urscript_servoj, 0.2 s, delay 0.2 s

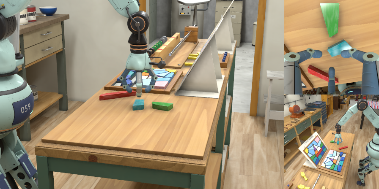R joints -9 32 104 -1 37 144, 477 77 55, 0 1 -100, -70 -71 0, 53, tips 0 -35 136, 30 17 136, -30 17 136. Torso joints 289. Base. Camera 855 -1368 519, -23 93 -30, 97 25 0
servoj([-0.1524, 0.5614, 1.8100, -0.0196, 0.6527, 2.5120])
rq_move(160)
set_thumb([0.000, -0.035, 0.136])
set_index([0.030, 0.017, 0.136])
set_middle([-0.030, 0.017, 0.136])
set_torso([0.289])
set_base([0.000, 0.000, 0.0000])

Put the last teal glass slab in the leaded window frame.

servoj([-0.0767, 0.5771, 1.7903, -0.0204, 0.6579, 2.4927])
rq_move(159)
set_thumb([0.000, -0.034, 0.135])
set_middle([-0.030, 0.018, 0.136])
